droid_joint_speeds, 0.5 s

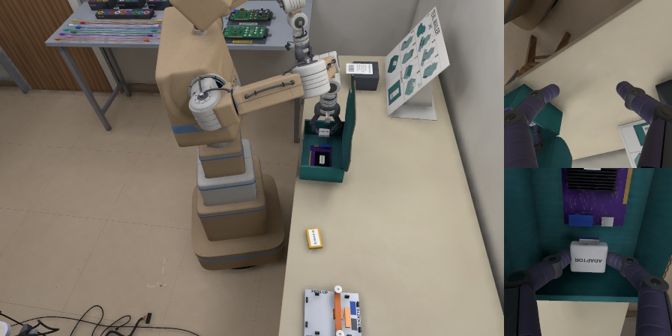R joints 103 1 -119 79 -64 17 4, 425 -102 861, 0 0 -100, -96 27 0, 37, tips 0 -26 146, 0 27 146. L joints 108 28 -104 111 -67 2 39, 410 153 941, 18 -18 -97, 71 71 0, 65, tips 0 41 146, 0 -41 147. Torso joints 485. Base. Camera 131 -1013 1822, 0 63 -78, 99 -10 -9

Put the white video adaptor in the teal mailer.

[-0.16, -0.05, -0.07, -0.12, 0.09, -0.09, -0.05, 0.83, 0.000, -0.004, 0.002, 0.000, 0.008, 0.004, 0.00, 0.00, 0.00, 0.00, 0.00, 0.00, 0.00, 0.48, 0.000, 0.000, 0.000, 0.000, 0.000, 0.000, 0.000, 0.000, 0.000, 0.000]
